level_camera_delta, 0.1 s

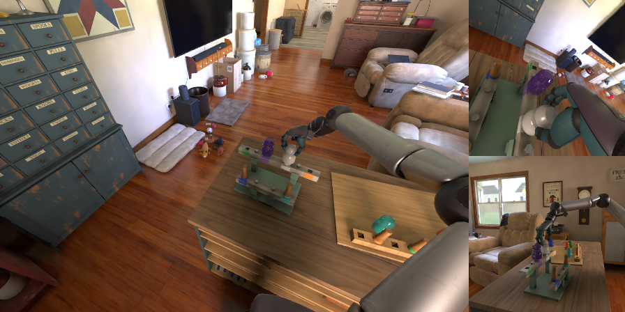R 238 509 572, -1 100 1, -64 -2 77, 40, tips 16 20 124, 24 74 125, 5 76 125, -9 40 59, -21 39 54. Base. Camera 735, 0 69 72, 100 0 0

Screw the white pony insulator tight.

R501499500500531500485t502535489i498483496m500480494r500501499l500500499 B500500500
